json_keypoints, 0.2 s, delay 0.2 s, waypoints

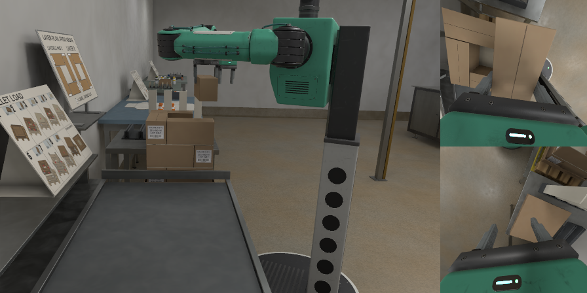R 550 -484 1113, 2 0 -100, 53 85 1, 75. L 504 -93 1141, 0 0 -100, -85 -53 1, 80. Base. Camera -154 1406 1267, 34 -90 -26, -93 -37 4
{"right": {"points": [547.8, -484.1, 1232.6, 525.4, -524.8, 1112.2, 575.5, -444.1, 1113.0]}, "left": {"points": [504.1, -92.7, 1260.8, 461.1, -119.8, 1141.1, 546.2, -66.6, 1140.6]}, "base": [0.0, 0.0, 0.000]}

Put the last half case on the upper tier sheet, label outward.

{"right": {"points": [546.6, -481.7, 1232.5, 525.0, -523.5, 1112.3, 574.7, -442.5, 1112.8]}, "left": {"points": [510.7, -107.1, 1197.2, 473.7, -130.8, 1077.5, 547.6, -86.0, 1077.0]}}
